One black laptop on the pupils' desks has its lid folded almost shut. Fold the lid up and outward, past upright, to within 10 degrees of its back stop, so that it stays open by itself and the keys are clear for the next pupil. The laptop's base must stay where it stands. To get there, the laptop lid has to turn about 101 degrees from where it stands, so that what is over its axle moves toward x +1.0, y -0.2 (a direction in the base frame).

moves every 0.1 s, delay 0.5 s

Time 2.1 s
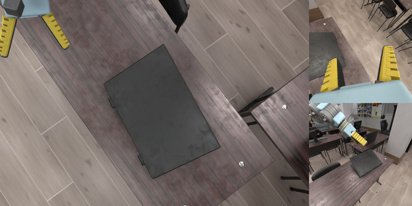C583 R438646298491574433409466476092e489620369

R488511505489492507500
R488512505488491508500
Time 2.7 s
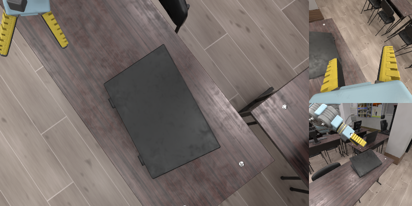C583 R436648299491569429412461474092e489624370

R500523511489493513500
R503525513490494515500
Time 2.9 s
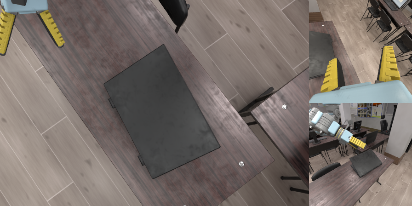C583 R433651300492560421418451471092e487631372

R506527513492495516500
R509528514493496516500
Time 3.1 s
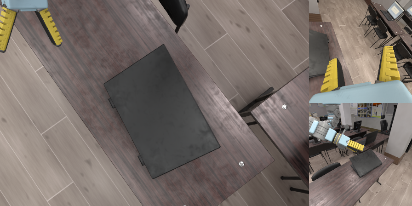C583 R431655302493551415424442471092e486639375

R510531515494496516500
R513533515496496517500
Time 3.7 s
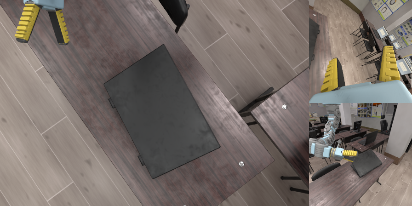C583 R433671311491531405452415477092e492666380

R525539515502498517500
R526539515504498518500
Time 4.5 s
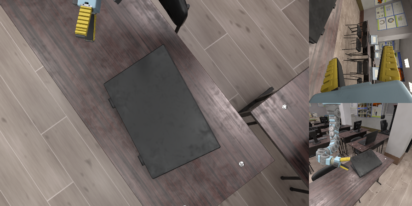C583 R450702324484525405502403474092e516700382

R537535517506494515500e537518521
R537531517506493515500e536514522
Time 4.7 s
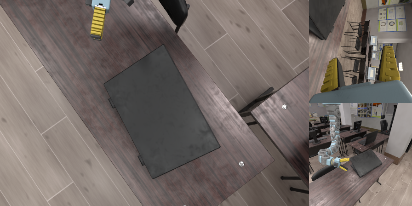C583 R457711327481526405515405471092e524707383

R540531517506492514500e535510522
R540528517506491513500e532506521
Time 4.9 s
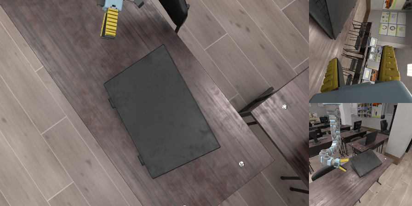C583 R464719331480528406528410468092e532712384

R533523515505492511500e527504517
R526518511504494508500e521502515
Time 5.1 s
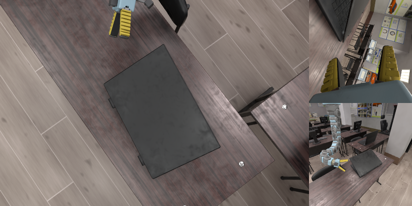C583 R474729336480530407543417464092e541717388

R514510506502497504500e512499510
R504503502
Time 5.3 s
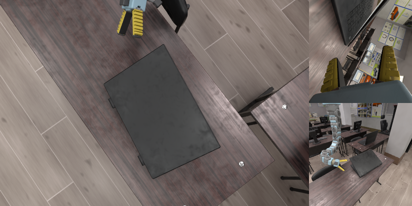C583 R482736339481532407554425463092e549721393

R500499499500499500500
R500499499
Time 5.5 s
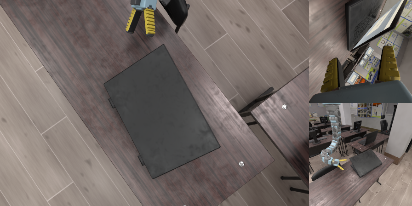C583 R489741342483534407562430463092e557722397

R500500500
R503502497498497502500
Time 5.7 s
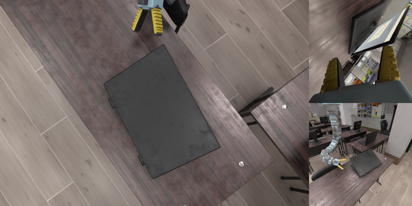C583 R496745345485536408568436464092e562723400

R507504492495494504500
R509505487492492505500e495507496
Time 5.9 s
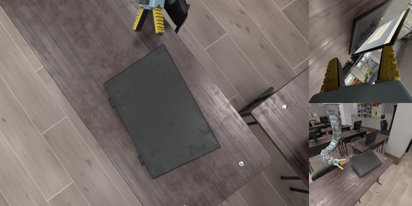C583 R496746345485536408569437464092e563723401

R511506483491491506500e493506497
R513507476491491506500
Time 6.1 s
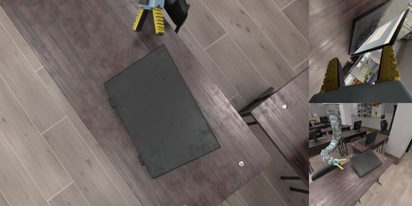C583 R496746345486536408569437465092e563723401

R514506468492492505500
R513505461495495502500
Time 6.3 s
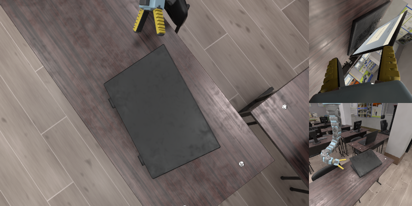C583 R497746344488533406571437469092e562723401

R510502458498498501500
R508501461
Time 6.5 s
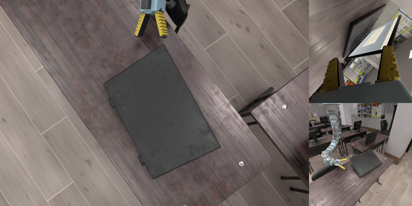C583 R500748341493526404576439477092e561725400

R505501467499501499500
R503505477500501495500
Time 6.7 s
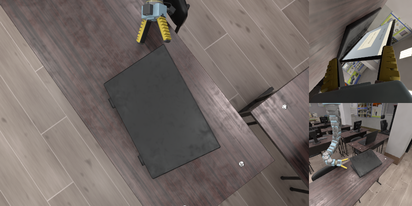C583 R502749337497521402579441485092e560726398

R503508485500501492500
R502509489500502491500
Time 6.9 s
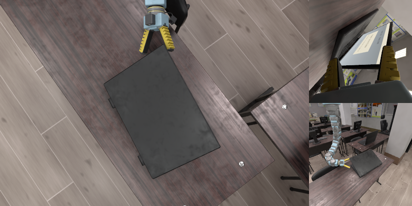C583 R504750328501517401581442491092e560729392

R504512489501502489500
R503511491500502485500
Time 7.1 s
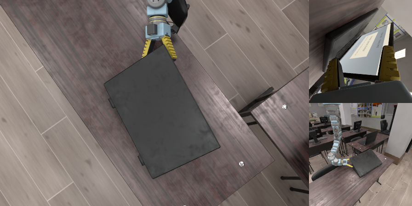C583 R506750317501516401581442492092e562730387

R501510495499502481500
R499509497499502477500
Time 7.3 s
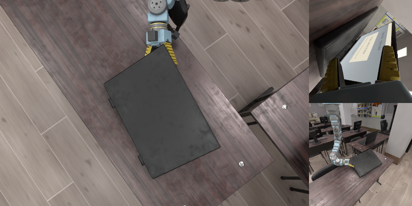C583 R507751313501515401578438491091e562731383

R497508497498503473500
R495508497497504471500
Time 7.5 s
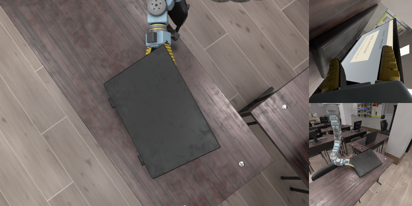C583 R506751312500516401576435489091e563731382

R495509498497504471500
R495509498497504472500
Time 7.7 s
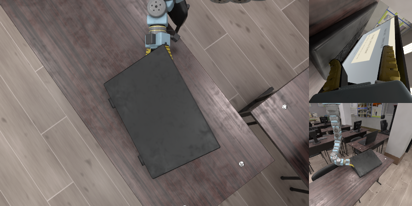C583 R505750311499517401571431488092e563731381

R495510498497504472500
R494511498498504472500
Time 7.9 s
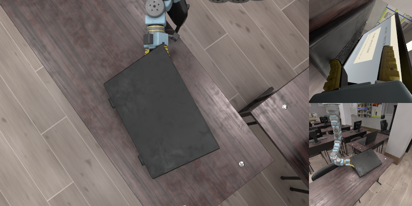C583 R503749310500518402563424486092e561730381

R494511498498503472500
R494512498497503473500
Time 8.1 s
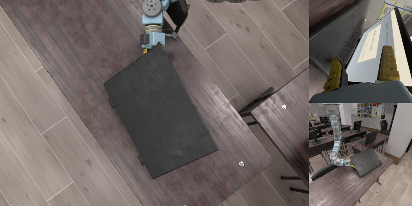C583 R501748310500518402551415485091e558730381

R495513498498504474500
R496513498498503477500
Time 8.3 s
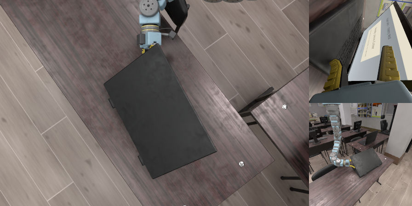C583 R498748310501518402538409484090e556729381

R499512498498503481500
R502512498
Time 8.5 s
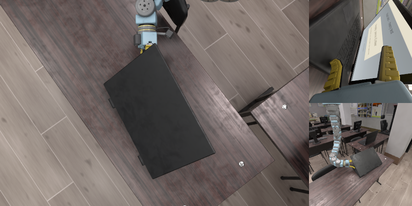C583 R496748310502519402524404482089e552728381

R504512497498502491500
hold
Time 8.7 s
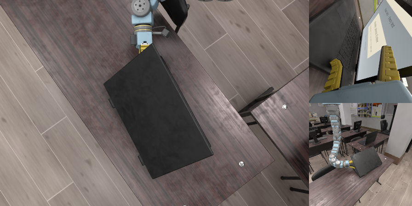C583 R493748310504518402509402483088e548727381

hold
hold
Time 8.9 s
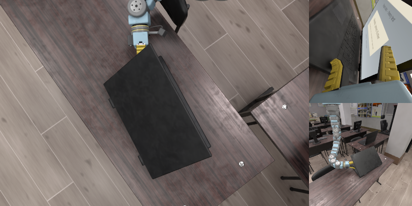C583 R491748310505518402498402482087e545726381

hold
hold
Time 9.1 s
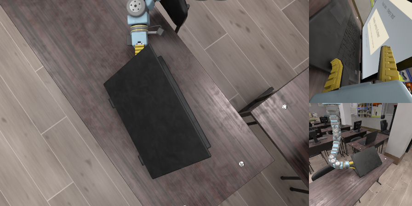C583 R491748310505518402495402482087e544726381

hold
hold
